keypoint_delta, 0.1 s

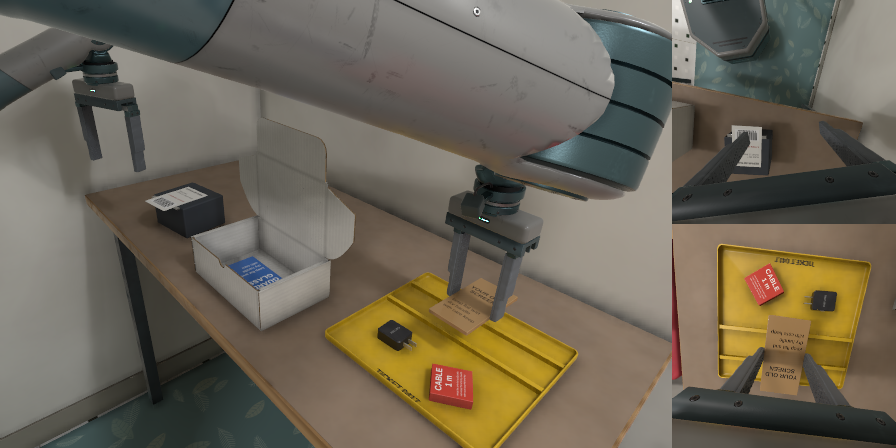R 240 430 588, 0 100 0, -64 0 76, 71. L -470 339 939, 0 100 0, -89 0 46, 128. Base. Camera 502, 2 46 89, 100 -4 0

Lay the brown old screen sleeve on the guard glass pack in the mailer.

R491495494491500505509500493 L500500500500500500500500500 B500500500
